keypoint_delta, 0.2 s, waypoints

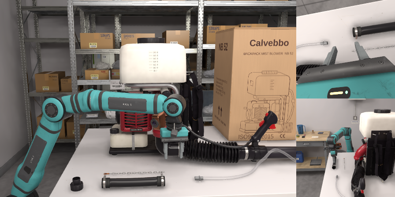R 106 451 1092, -1 100 6, -99 0 -14, 56. Camera 587, 0 18 98, 100 1 0

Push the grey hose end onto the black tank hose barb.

R561527517475500531510500473
